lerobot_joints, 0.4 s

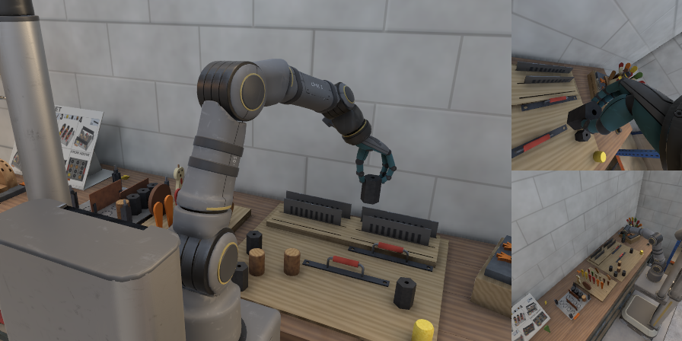R joints 0 16 -17 93 -28 46 58, 520 -188 276, 0 -1 -100, 53 -85 1, 33, tips 13 15 104, 18 61 105, 3 62 105. Torso joints 584. Base. Camera -414 -312 657, 84 38 -38, 42 -91 1
{"j1.pos": 0.0, "j2.pos": 15.7, "j3.pos": -17.3, "j4.pos": 93.5, "j5.pos": -28.3, "j6.pos": 46.1, "j7.pos": 57.7, "grip.pos": 41, "thumb_x.pos": 13.1, "thumb_y.pos": 15.4, "thumb_z.pos": 104.3, "index_x.pos": 18.0, "index_y.pos": 61.2, "index_z.pos": 105.3, "middle_x.pos": 3.4, "middle_y.pos": 61.6, "middle_z.pos": 105.4, "t1.pos": 584.0, "forward.pos": 0.0, "left.pos": 0.0, "turn_left.pos": 0.0}

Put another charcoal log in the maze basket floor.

{"j1.pos": -10.3, "j2.pos": 6.4, "j3.pos": -10.7, "j4.pos": 104.6, "j5.pos": -33.1, "j6.pos": 45.0, "j7.pos": 60.1, "grip.pos": 23, "thumb_x.pos": 13.7, "thumb_y.pos": 27.8, "thumb_z.pos": 101.9, "index_x.pos": 17.6, "index_y.pos": 52.4, "index_z.pos": 103.5, "middle_x.pos": 3.6, "middle_y.pos": 57.6, "middle_z.pos": 104.5, "t1.pos": 584.0, "forward.pos": 0.0, "left.pos": 0.0, "turn_left.pos": 0.0}
